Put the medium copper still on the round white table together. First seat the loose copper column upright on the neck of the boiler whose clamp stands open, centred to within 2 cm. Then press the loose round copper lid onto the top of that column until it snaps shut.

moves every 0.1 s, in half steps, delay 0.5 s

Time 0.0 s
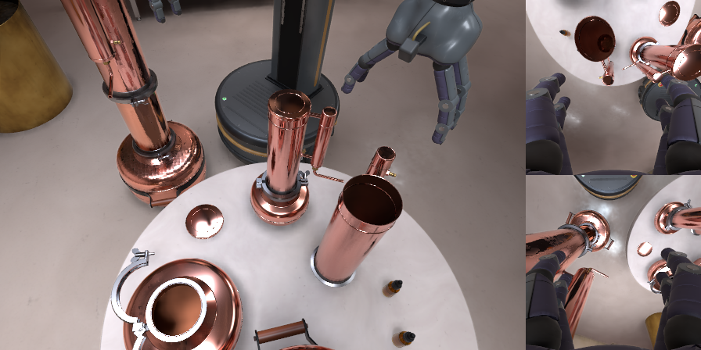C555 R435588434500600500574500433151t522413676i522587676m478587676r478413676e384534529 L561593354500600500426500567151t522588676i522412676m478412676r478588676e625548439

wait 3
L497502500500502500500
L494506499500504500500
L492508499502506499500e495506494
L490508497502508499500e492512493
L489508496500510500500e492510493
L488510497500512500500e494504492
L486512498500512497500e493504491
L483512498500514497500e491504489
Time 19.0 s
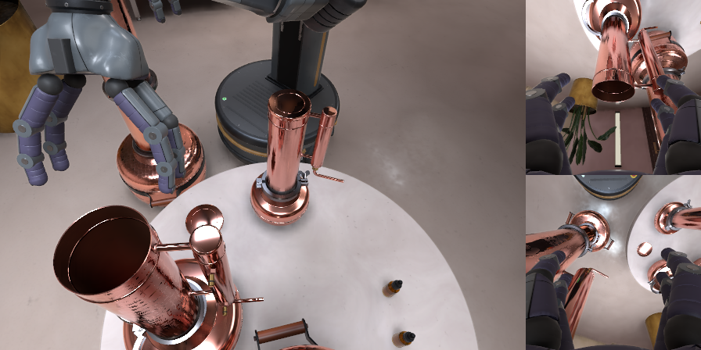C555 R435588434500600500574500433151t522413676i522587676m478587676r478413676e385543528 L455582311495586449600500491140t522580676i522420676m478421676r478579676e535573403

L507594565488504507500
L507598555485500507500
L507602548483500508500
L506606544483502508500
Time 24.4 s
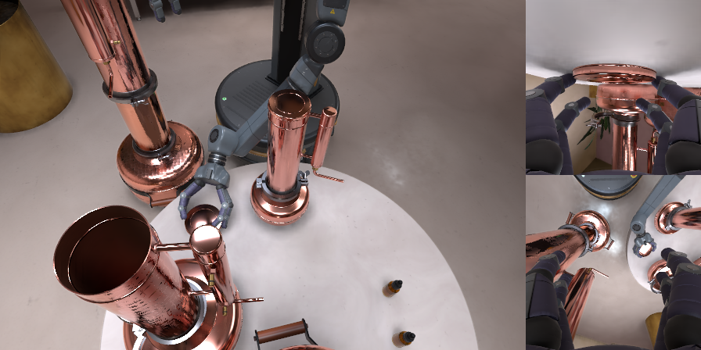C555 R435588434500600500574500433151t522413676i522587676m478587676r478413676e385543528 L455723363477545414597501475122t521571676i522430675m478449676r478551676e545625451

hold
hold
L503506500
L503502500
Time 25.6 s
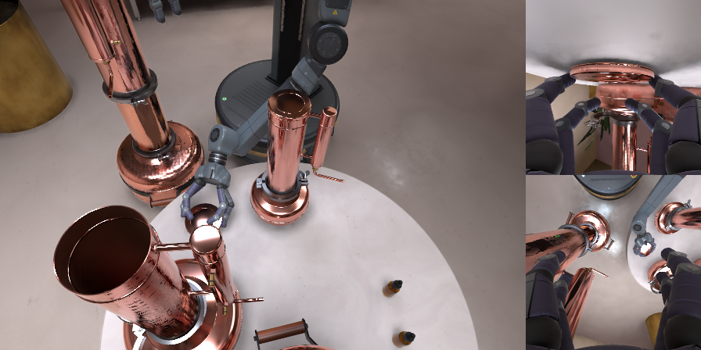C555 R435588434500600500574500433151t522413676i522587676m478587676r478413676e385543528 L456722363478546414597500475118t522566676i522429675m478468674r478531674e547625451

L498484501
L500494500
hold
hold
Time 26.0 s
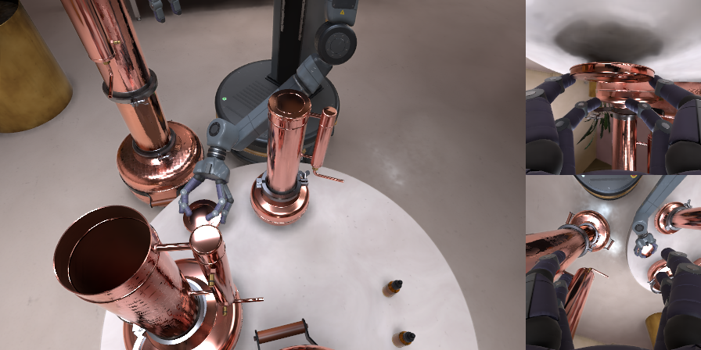C555 R435588434500600500574500433151t522413676i522587676m478587676r478413676e385543528 L456715363478546414597500475118t522566676i522429675m478468674r478531674e553625451

L501486502
L502468503i501527501
L506448505i501527501
L508430507i501527501e547492492
L509412505502500499500i501527501
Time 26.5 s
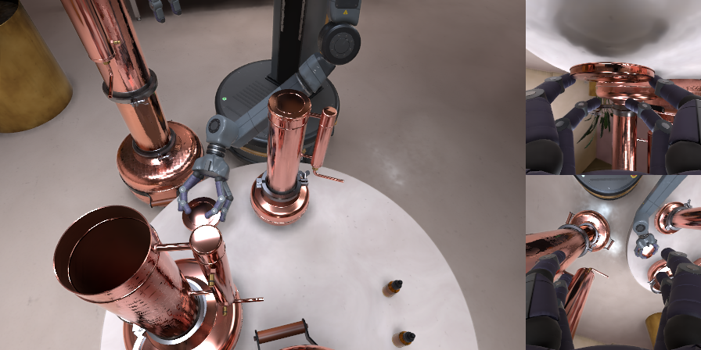C555 R435588434500600500574500433151t522413676i522587676m478587676r478413676e385543528 L456712363478546414597500475118t522566676i522429675m478468674r478531674e555625451

L511400504i502527501
L511394504i502527501
L510394500500498500500i502527501
L509394493502500499500i502527501
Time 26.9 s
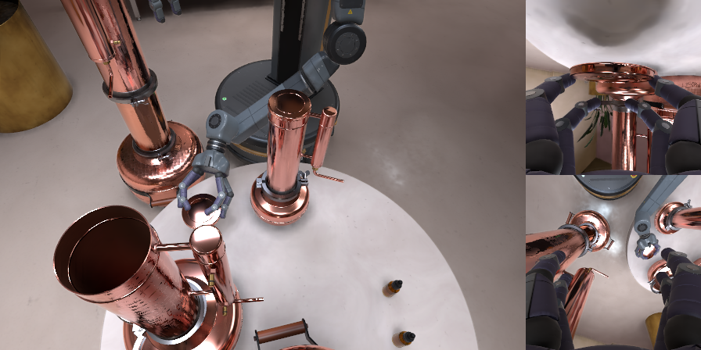C555 R435588434500600500574500433151t522413676i522587676m478587676r478413676e385543528 L457706364478546414597500475118t522566676i522430675m478468674r478531674e560625451

L509394488502502499500i502527501
L509394483500504500500i502527501e531476471
L510396480500506500500i502527501e532470466
L508396474502508499500i502527501
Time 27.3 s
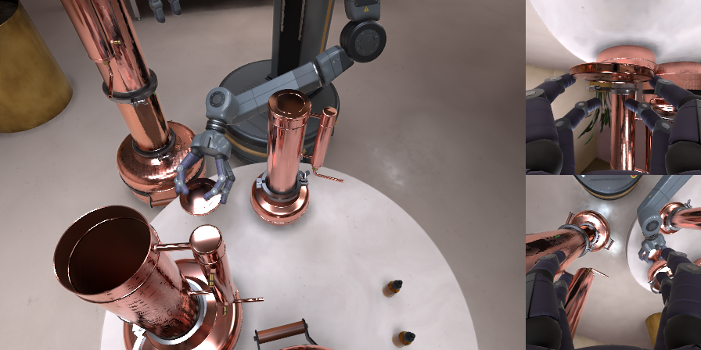C555 R435588434500600500574500433151t522413676i522587676m478587676r478413676e385543528 L459684365478547415597500475118t522566676i522430675m478469674r478531674e572622450

L507398470502510499500i502527501
L506398465500510500500i503527501
L507400464500508500500i503527501
L507400464502508499500i503527501
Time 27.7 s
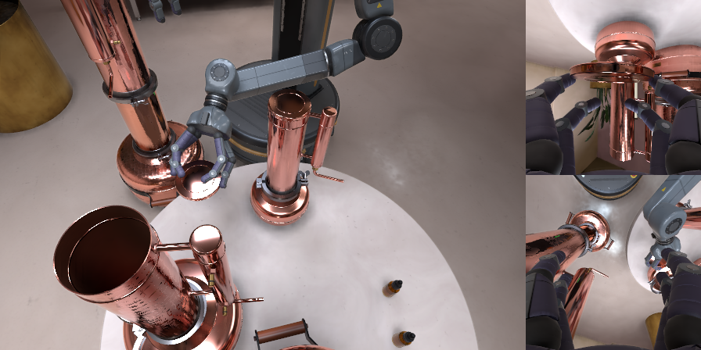C555 R435588434500600500574500433151t522413676i522587676m478587676r478413676e385543528 L461661363476549416596500473118t522566676i522430675m478469674r478531674e580618446

L507400464502508499500i503527501
L506398462503510500500i503527501
L506400462503510500500i503527501
L506400462500508500500i503527501
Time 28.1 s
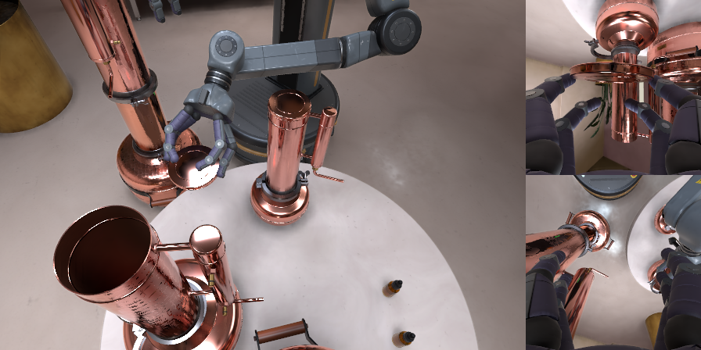C555 R435588434500600500574500433151t522413676i522587676m478587676r478413676e385543528 L463638356470550419594500465118t522566676i522429675m478469674r478531674e586611438

L505402458502508499500i503527501
L502406450502510499500i503527501
L500410444500510500500i503527501
L495418435i504527501
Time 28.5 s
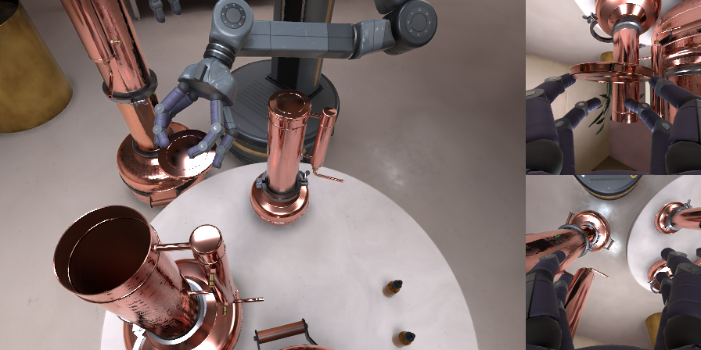C555 R435588434500600500574500433151t522413676i522587676m478587676r478413676e385543528 L465616348465551422591500459118t522566676i522429675m478469674r478531674e589602430

L491428426i504527501
L484444417497498502500i504527501
L478460409495496504500i504527501
L474478404495494504500i504527501
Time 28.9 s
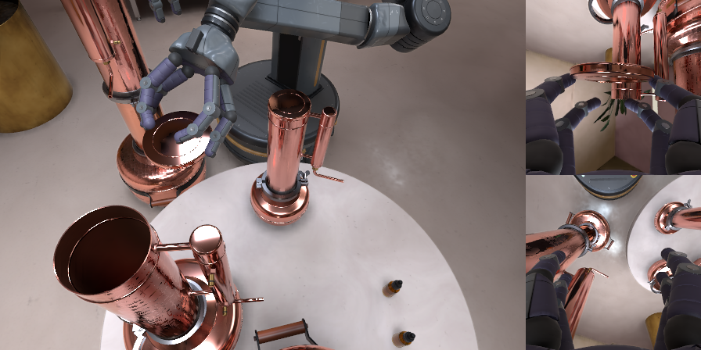C555 R435588434500600500574500433151t522413676i522587676m478587676r478413676e385543528 L465595339459552425588500452118t522566676i522429675m478469674r478531674e589594422

L473490402494492502500i504527501
L469500405492494503500i504527501
L472504411492494503500i504527501
L477510427494494502500i504527501
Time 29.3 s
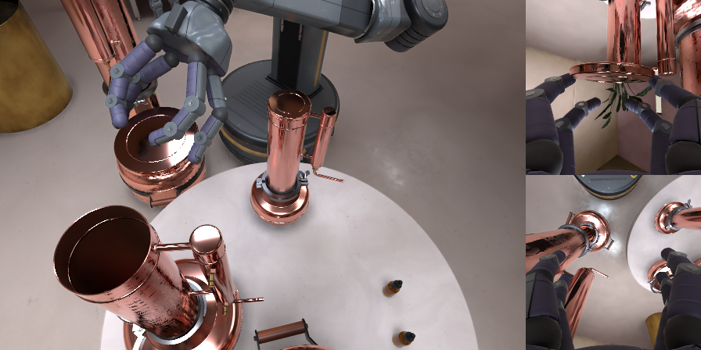C555 R435588434500600500574500433151t522413676i522587676m478587676r478413676e385543528 L463579322458552425587500451118t522566676i522430675m478469674r478531674e580588414

L481514446497496502500i504527501
L488522469i505527501
L496526485i505527501
L500520497i505527501
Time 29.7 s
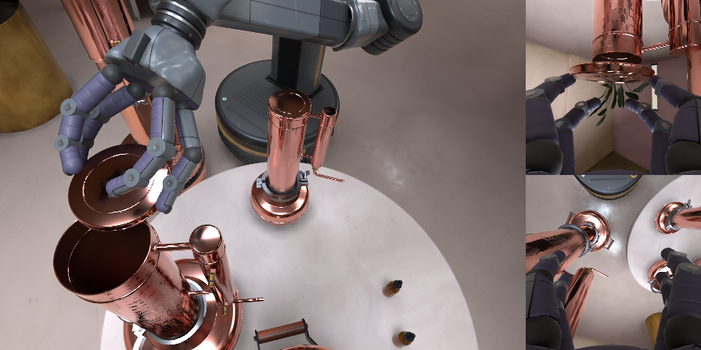C555 R435588434500600500574500433151t522413676i522587676m478587676r478413676e385543528 L457576300460548422589500455118t522566676i522430675m478469674r478531674e565587408

L500508500t499484501i505527501
Li505527501
Li505527501
L501500502i505527501
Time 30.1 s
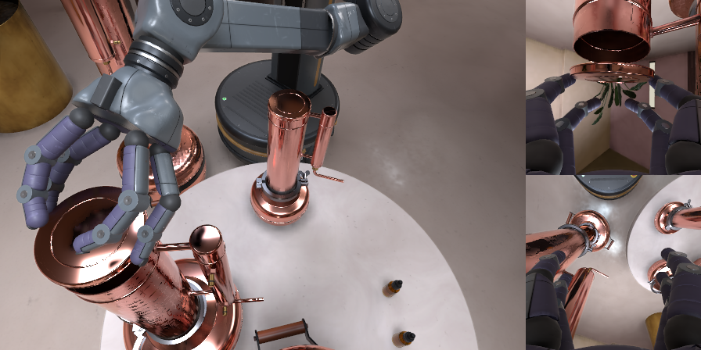C555 R435588434500600500574500433151t522413676i522587676m478587676r478413676e385543528 L454578287462546420590500457118t522566676i522430675m478469674r478531674e555585407

L500510503i505527501
L499518506i505527501
L498520507i505527501
L500516503i505527501
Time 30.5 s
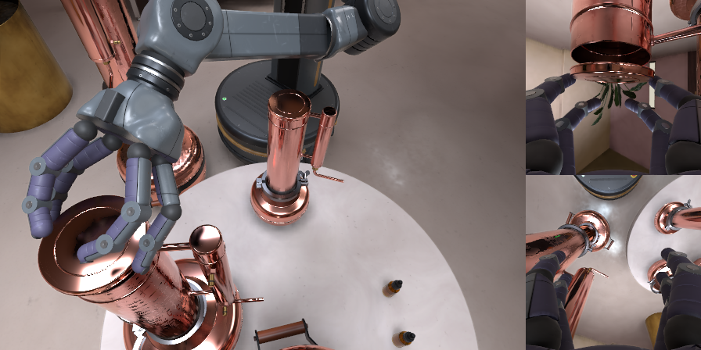C555 R435588434500600500574500433151t522413676i522587676m478587676r478413676e385543528 L453581286462546420590500457118t521566676i522430675m478469674r478531674e555586407

L500514500i505527501
L500510500i505527501
L498508501i505527501
L501506502i505527501
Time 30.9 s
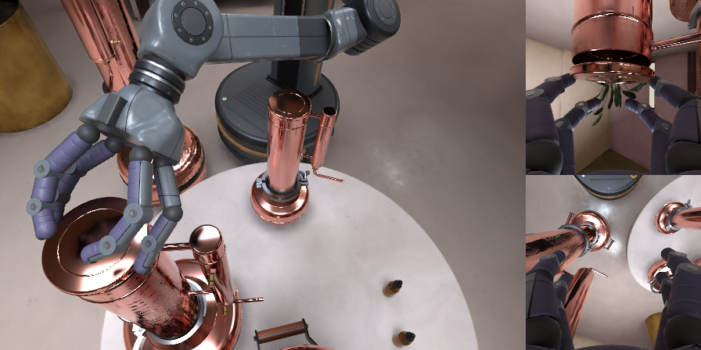C555 R435588434500600500574500433151t522413676i522587676m478587676r478413676e385543528 L453583287462546420590500457118t521566676i522430675m478469674r478531674e555587408

L501502502i505526501
Li505527501
Li505527501
Li505527501
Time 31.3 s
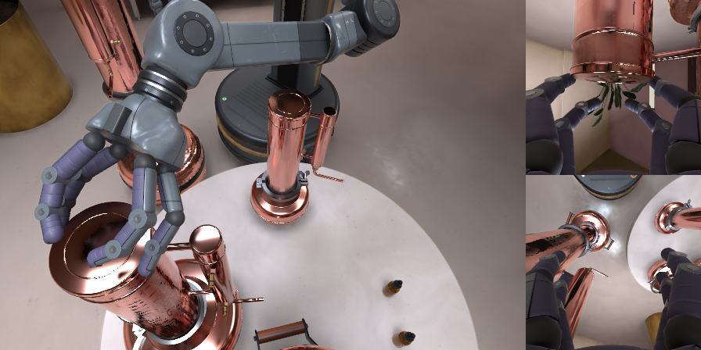C555 R435588434500600500574500433151t522413676i522587676m478587676r478413676e385543528 L453587287462546420590500457118t521566676i522430675m478469674r478531674e555588408

Lt500488501i504520501
Lt500496500i501507501
Lt500501500i500499500m500499500r500501500
Lt500502500i500498500m500498500r500502500
L500500500t500503500i500497500m500496500r500504500
Lt500504500i500496500m500495500r500505500
Lt500508500i500490500m500479501r500521501
Lt501511500i500486501m500464502r500536502
Lt501505500i500491501m500467501r500534501
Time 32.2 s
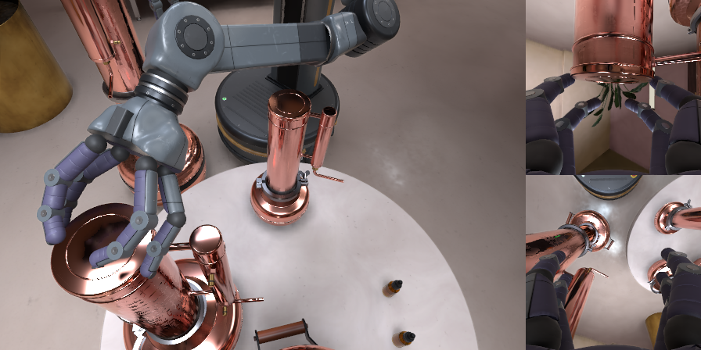C555 R435588434500600500574500433151t522413676i522587676m478587676r478413676e385543528 L453588287462546420590501457121t521568675i522428675m478468674r478531674e556588408

Lt501499500i500499500
Lt500494500i500505500
Lt500495500i500506500
Li500506500
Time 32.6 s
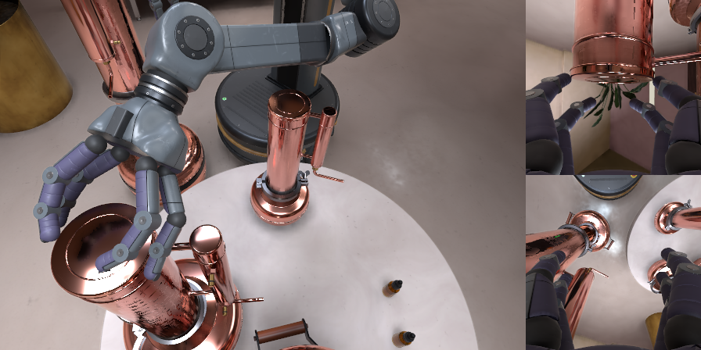C555 R435588434500600500574500433151t522413676i522587676m478587676r478413676e385543528 L453588287462546420590500457137t521575676i522419675m478454676r478545675e556588408

Li500506500
Li500506500
Li500505500
hold
L500498500
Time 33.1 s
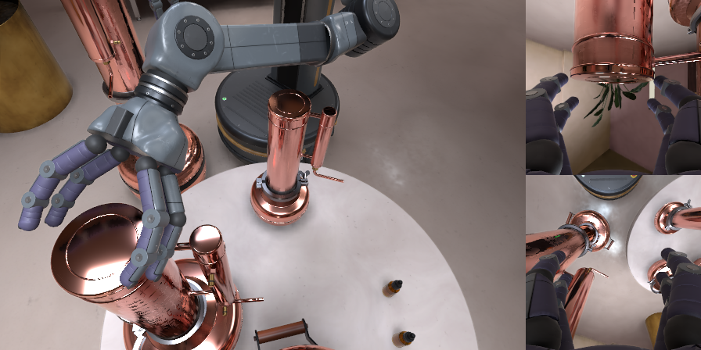C555 R435588434500600500574500433151t522413676i522587676m478587676r478413676e385543528 L453588287462546420590500457136t522574676i522419676m478428676r478572676e556588408

L500490500
L500482500
L500482500502500499500
L499488498505500496500t500496500i500504500m500504500r500495500
L498494497508500497500t500488500i500512500m500511500r500488500
L498496497509500495500i500512500m500512500r500488500
